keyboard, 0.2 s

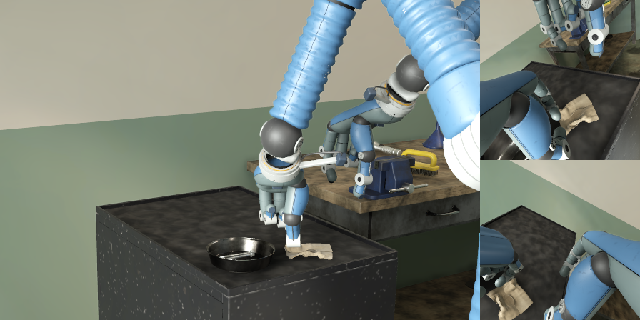R 250 460 1811, -12 99 -3, -51 -4 86, 52, tips 27 16 198, 28 117 190, 11 70 120, -18 65 106. L 126 574 1705, 7 100 5, 4 5 -100, 7, tips 30 -51 176, 32 -99 178, 11 -70 119, -18 -64 107. Camera 618, 0 22 97, 100 -2 0

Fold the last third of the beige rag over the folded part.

R> a2 f26 s23 k1 j2 x14 thumb 0 6 -2 index 1 -7 -4 L> d1 f1 w1 e1 l1
